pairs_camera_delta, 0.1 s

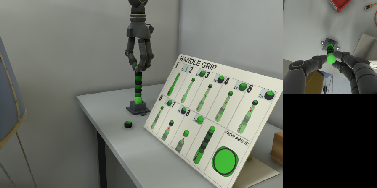R -14 -115 1072, -1 95 32, 67 24 -70, 13, tips 0 -18 176, 15 18 178, -15 17 177. Camera 431, 0 -95 -32

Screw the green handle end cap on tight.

position x=+1 y=+0 z=+1 rotation rx=-0.4 ry=+25.0 rz=+8.0 grip=-13 thumb thumb_x=+0 thumb_y=+24 thumb_z=-12 index index_x=+0 index_y=-21 index_z=-9 middle middle_x=+0 middle_y=-19 middle_z=-7
